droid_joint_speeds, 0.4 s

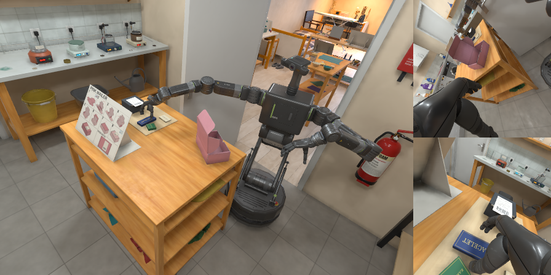R joints 109 74 -114 43 67 -62 85, 434 -826 913, 25 -5 -97, -21 -98 0, 74, tips 15 2 125, 24 91 126, 7 91 125, -10 40 66, -21 39 60. L joints 91 55 -63 113 105 -72 -35, 440 142 1022, 26 -2 -97, -1 100 -2, 96, tips 15 12 123, 21 -105 124, 4 -106 125, -12 -107 122, -28 -103 103. Torso joints 230. Base. Camera 1514 59 1807, -74 -29 -60, -44 89 11

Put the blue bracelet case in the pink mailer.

[-0.18, -0.03, -0.12, -0.04, 0.13, 0.20, 0.12, 0.23, 0.000, 0.000, 0.000, 0.000, 0.000, 0.000, 0.000, 0.000, 0.000, 0.000, 0.000, 0.000, 0.000, 0.000, 0.000, -0.01, 0.00, 0.00, 0.00, 0.00, 0.01, -0.01, 0.00, 0.000, 0.000, 0.000, 0.000, 0.000, 0.000, 0.000, 0.000, 0.000, 0.000, 0.000, 0.000, 0.000, 0.000, 0.000, 0.004, 0.000, 0.000, 0.000]
